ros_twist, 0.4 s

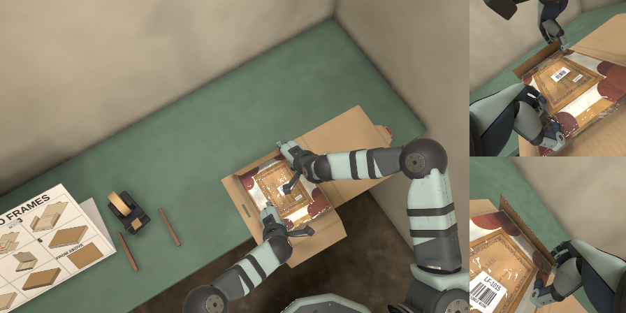R 570 -253 841, 6 -1 -100, 98 -17 6, 33, tips 13 11 91, 13 76 96, 5 37 62, -8 34 56. L 459 -127 805, -7 -30 -95, -99 15 2, 27, tips 13 -12 91, 13 -65 90, 6 -36 62, -8 -34 55. Base. Camera 263 91 2099, 31 -17 -93, -62 -78 -6

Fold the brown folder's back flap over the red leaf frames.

right_twist: {linear: {x: -0.017, y: 0.003, z: -0.060}, angular: {x: -0.03, y: -0.18, z: 0.00}}
right_gripper: {position: 0.023}
right_thumb: {thumb_x: 0.000, thumb_y: 0.006, thumb_z: -0.002}
right_index: {index_x: 0.000, index_y: -0.011, index_z: 0.000}
right_middle: {middle_x: 0.000, middle_y: 0.000, middle_z: 0.000}
right_ring: {ring_x: 0.000, ring_y: 0.000, ring_z: 0.000}
left_twist: {linear: {x: 0.000, y: 0.000, z: 0.000}, angular: {x: 0.00, y: 0.00, z: 0.00}}
left_gripper: {position: 0.032}
left_thumb: {thumb_x: 0.000, thumb_y: 0.000, thumb_z: 0.000}
left_index: {index_x: -0.002, index_y: -0.008, index_z: 0.000}
left_middle: {middle_x: 0.000, middle_y: 0.000, middle_z: 0.000}
left_ring: {ring_x: 0.000, ring_y: 0.000, ring_z: 0.000}
cmd_vel: {linear: {x: 0.000, y: 0.000}, angular: {z: 0.000}}
